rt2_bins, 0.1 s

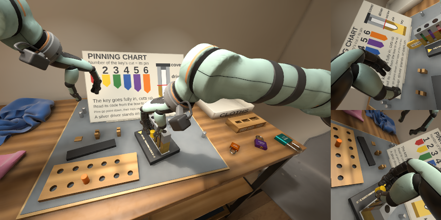R 494 -75 136, 0 0 -100, 77 64 0, 7, tips 13 29 103, 18 48 105, 3 48 105. L 608 85 196, 7 4 -100, -73 68 -2, 36, tips 13 -15 105, 18 -64 105, 3 -64 106. Base. Head -16 17. Camera 257 -26 374, 78 -26 -57, -26 -96 9

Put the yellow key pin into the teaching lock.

0 132 120 131 128 128 128 255 128 128 128 128 128 128 128 128 128 128 128 128 128 128 128 140 128 128 128 128 128 128 128 128 128 128 128 128 128 128
